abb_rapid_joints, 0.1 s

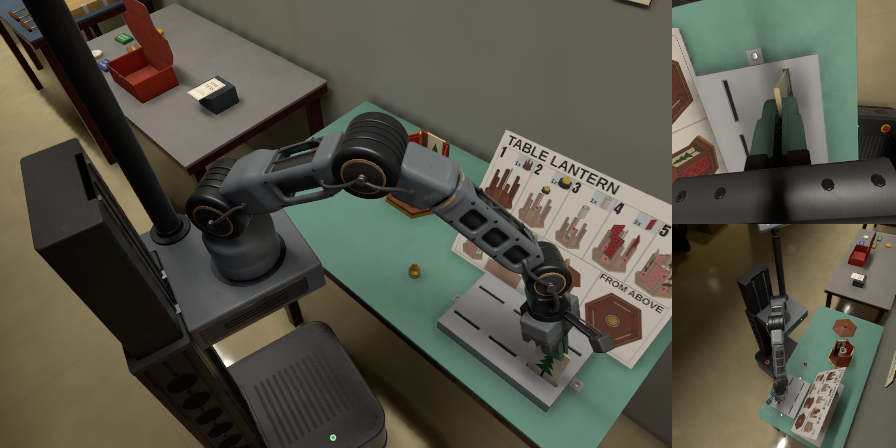R joints 46 56 76 -20 32 -134, 454 -464 918, 7 -34 -94, -97 -22 1, 3. Torso joints 585. Base. Camera -14 -669 1754, 26 62 -74, 86 -49 -11
MoveAbsJ [46.4,56.2,76.1,-20.3,32.2,-133.7], vmax, fine, tool0;
g_MoveTo 3.1;
Set_torso [585.0];
Set_base [0.0,0.0,0.0];

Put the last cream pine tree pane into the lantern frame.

MoveAbsJ [46.4,54.1,76.7,-19.3,33.3,-134.7], vmax, fine, tool0;
g_MoveTo 0.0;
Set_base [0.1,0.0,0.0];
